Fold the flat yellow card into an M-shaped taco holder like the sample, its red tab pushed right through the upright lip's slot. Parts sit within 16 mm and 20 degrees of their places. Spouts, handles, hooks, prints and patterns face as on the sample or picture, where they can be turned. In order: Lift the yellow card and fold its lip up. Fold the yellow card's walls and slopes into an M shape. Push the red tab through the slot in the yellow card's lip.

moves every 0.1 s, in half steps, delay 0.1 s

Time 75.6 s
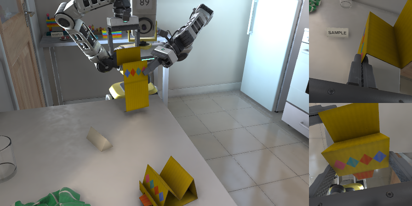C527 R473568501502600496412500453098e411538533 L492584482425551459453502588001e560542572

R517510467494500498500e511512470 L506510488539502520500e508542458
R515512469e511512476 L506512488533500515500e509542462
R513512474494500498500 L506512490524500511500e509536472
R511514478492500498500 L506514490514500507500e505528476
R509522480492500498500 L507520486
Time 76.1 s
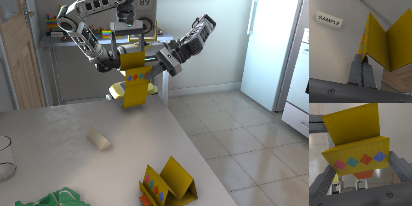C527 R478571493505600492411501453098e414540528 L494587479417549474455468584001e562552562

R509532480494500498500 L509528482
R511540480494500498500e493518482 L513536478496502498500
R513548476492500498500e489526474 L515540473494502496500
R515554467488500496500e489526476 L519542463490500494500
R520558459484500493500 L524548455488500494500e499548472
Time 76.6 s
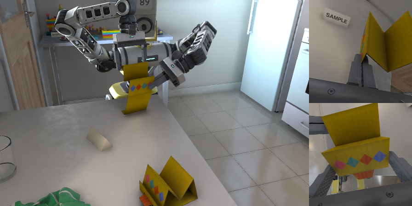C527 R481581487508599485411500453098e413544523 L497595473417549473455470584001e562559557

R522558457482500491500 L526550451486500491500e497554470
R522558459480500491500 L526548453486500491500e491548474
R517558465478500489500 L519544463484500491500e491534480
R515558471476500489500 L517542471484500491500
R513556472474500489500 L515542475484500491500
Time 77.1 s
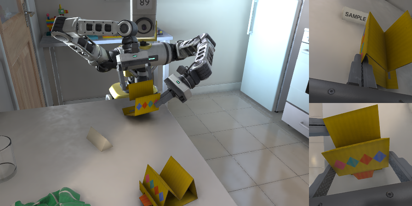C527 R486597476517593468412500453098e410549519 L503608461420551467454484587001e561571550

R511556474474500487500 L513542476484500491500
R509552478474502487500 L511538480486500491500
R507546484476502489500 L509532486488500492500
R504534488482500491500 L506524490490500494500
R502522492488500496500 L504518494492500496500
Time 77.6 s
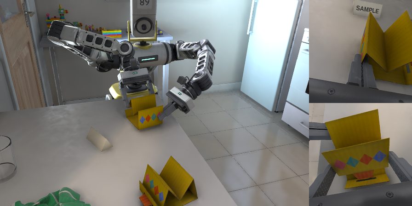C527 R489611470528581449412500453098e406553518 L506618456424552460453499588001e561578548

R500510496
hold
hold
hold
R500502500
R498502504
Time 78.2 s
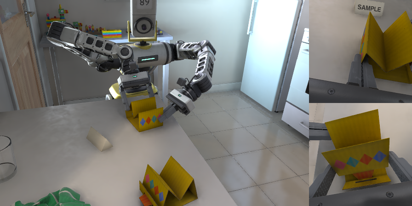C527 R490613470529579446412500453098e405554517 L506619455425551459453502588001e561579548

R496504506 L500504500498500498500
R496504506
R498506504 L500504500498500496500
R498506504 L500504502496502496500
R498506502 L500504502496500496500
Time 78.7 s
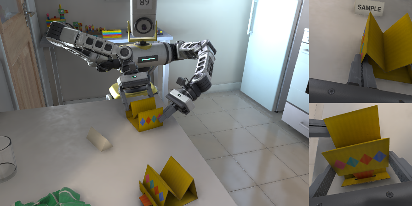C527 R489614471529579446412500453098e405554518 L506619455425551458453505588001e562579548

R498504502 L500504502498500496500
hold
R500502498
hold
hold
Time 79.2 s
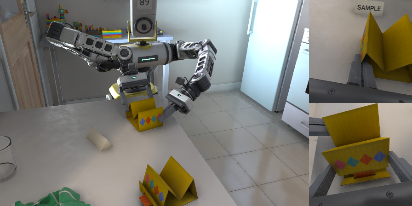C527 R489615472529579446412500453098e404554518 L506619455426551457453507588001e563578548

R500504496494500498500 L500504500498500498500
R502506494490500496500e494510496 L500504502496500496500
R502508494488502494500 L500504502496500496500
R502506494486502493500 L500504502494500494500
R502506496484502491500 L500504502492500494500
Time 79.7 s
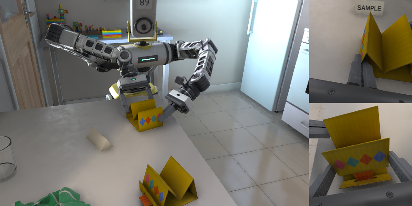C527 R489616471532573440412500453098e404556517 L506619456427551455453511588001e564577549

R500506496484500491500 L500504504490500494500
R500506498484500491500 L500504504490500494500
R500506498484500491500 L500504502492502494500
R500508500484502491500 L500504502494502494500
R498508502484500491500 L500504502494500496500
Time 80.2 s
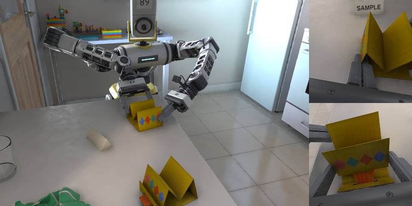C527 R489617471537561430412500453098e401559516 L506619456429550450454521586001e566576550

R498506502488500494500 L500504502494500496500
R498506502492500496500 L500504502496500496500
R498504504
R496504506
R496502506
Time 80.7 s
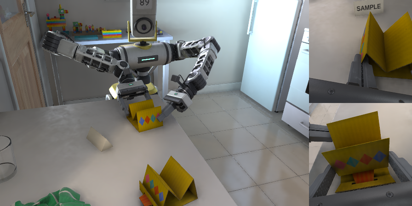C527 R489619472540553425412500453098e400563514 L505619456431550448455526585001e567575551

R496502506
R496502506
R498502506504500502500
hold
hold
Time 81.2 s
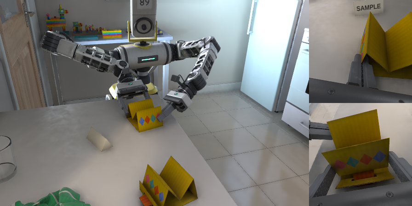C527 R488619473540554426412500453098e399563515 L505619456431550448455526585001e567575551

R500502500500500500512
hold
hold
hold
R500498500502500500500
R496494506506500504500
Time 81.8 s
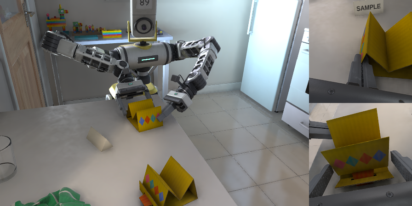C527 R488619473539554426412500453110e399563515 L505619456430550448455526585001e567575551

R492490512514500507500
R489486520522502511500
R487482528529500515500
R485484531531500517500
R485492533531500517460
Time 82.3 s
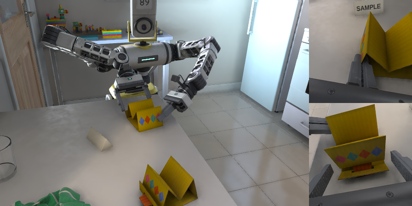C527 R485616477534568435412500453110e398557520 L506619456430549448455526585001e567575551

R485506531531500515460
R485520529529500515460
R487530526526500513485
R491532518522500511500
R498528504516500509500e513508480
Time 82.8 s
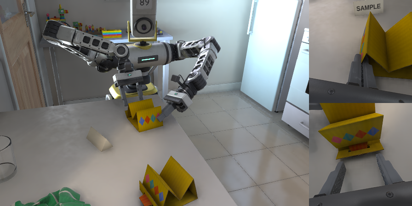C527 R482618486523587456412500453059e400553522 L506619456430550448455526585001e567575551

R504522492508500504500e515506483
R507510486506500502500e516500489
R509500484508500504500e516498491
R509496484510500504500
R507498484512500506500
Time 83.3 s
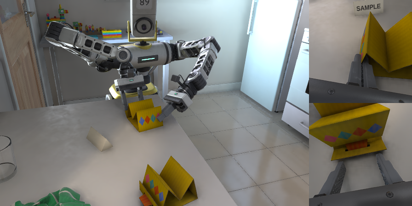C527 R482622484518592465412500453059e404554518 L506619456430550448455526585001e567575551

R507502484518500509500
R509506486522500513500
R506508488526500513500e537512471
R506508490526500513500e533522465
R504508492526500513500e533520471
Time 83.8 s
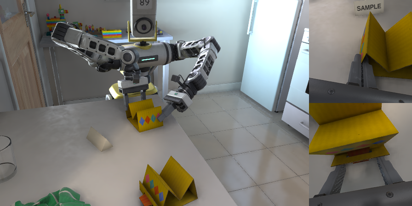C527 R484623481509598482412500453059e412555513 L506619456431550448454526585001e567575551

R504508494522500511500
R502506494516500509500
R502504496512500506500
hold
R500502498502500502500
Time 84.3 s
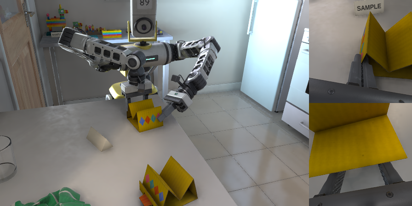C527 R485624479500600501412500453059e420558508 L506619456431550448454526585001e567575551

hold
R500502498500500500500
R500502500 L498504502502502500510
R498498504 L498504502502502500507
R494494510 L500504502
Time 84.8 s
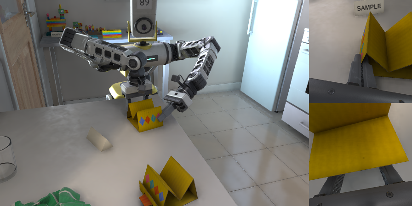C527 R485624479499600502412500453059e421558508 L506619456431550448455526585002e567575551

R489486518498500498500 L510498504
R489480522496500498500 L522498511500500500504
R487466524496500498500 L533498517
R487452526496500498500 L541496520
R487440528494500498500 L543482522e529478525
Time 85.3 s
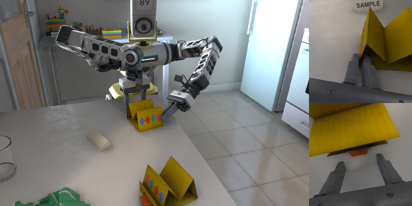C527 R482620484501600499412500453059e416556511 L510620459430550449455526586009e571575553

R487436526494500498540 L541466522
R487442524494500498540 L535450519
R487452522494500496540 L529442515500500500540
R489458520494500496518 L522434513500500498540
R491462518494500498500 L518432509500500498540
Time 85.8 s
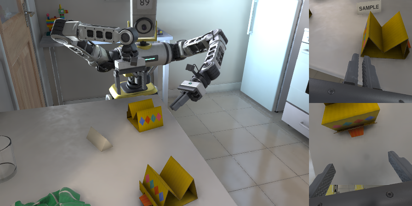C527 R479604490504600493412500453101e409551518 L520610464430550448455526586017e577567560

R493472514494500498500 L514442507500500500540
R496482508 L510456504500500500540
R498490504 L504476502500500500524
R500496502500500500500
R500500500
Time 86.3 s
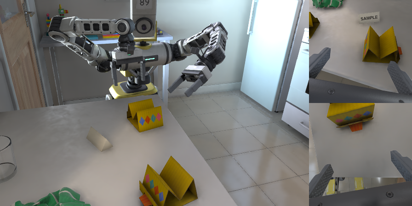C527 R477597494506599489412500453110e406549521 L523596466431550448455526585110e577561564

hold
hold
hold
hold
hold
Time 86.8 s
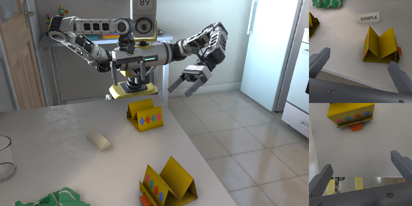C527 R477597494506599489412500453110e406549521 L523596466431550448455526585110e577561564

hold
hold
hold
hold
hold
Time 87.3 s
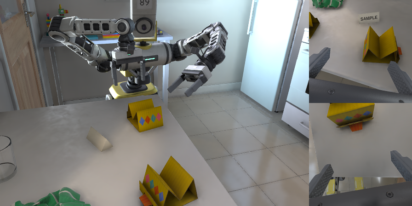C527 R477597494506599489412500453110e406549521 L523596466431550448455526585110e577561564

done
